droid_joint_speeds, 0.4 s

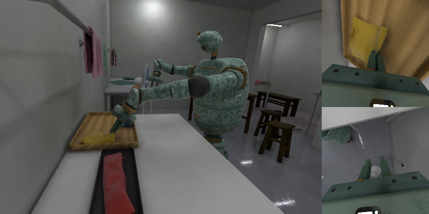R joints 95 74 -76 130 124 -109 0, 409 -298 153, 17 6 -98, 98 1 17, 26. L joints 95 32 -103 72 80 -61 -20, 699 226 42, 55 1 -84, -84 0 -55, 3. Torso joints 298. Base. Camera 661 1030 386, -23 -94 -26, -97 22 6

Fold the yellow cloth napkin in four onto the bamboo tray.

[0.00, 0.00, 0.00, 0.00, 0.00, 0.00, 0.00, 0.76, -0.01, 0.00, 0.00, -0.01, 0.21, -0.12, -0.07, 0.95, 0.000, 0.000, 0.000, 0.000]
